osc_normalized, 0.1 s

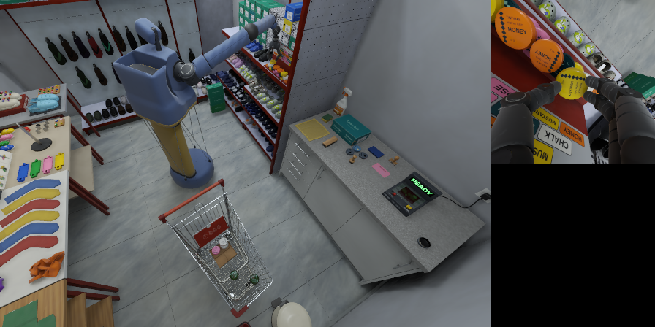R 962 -581 1214, 4 -1 -100, -9 100 -1, 41, tips 0 -33 177, 15 30 178, -15 31 178. Base. Camera -1025 -1281 2178, 54 27 -80, 46 -89 2

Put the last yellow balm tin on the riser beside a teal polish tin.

[-0.002, -0.004, -0.014, 0.000, 0.000, 0.000, 0.66, 0.000, 0.000, 0.000, 0.000, 0.000, 0.000, 0.000, 0.000, 0.000, 0.000, 0.000, 0.000]
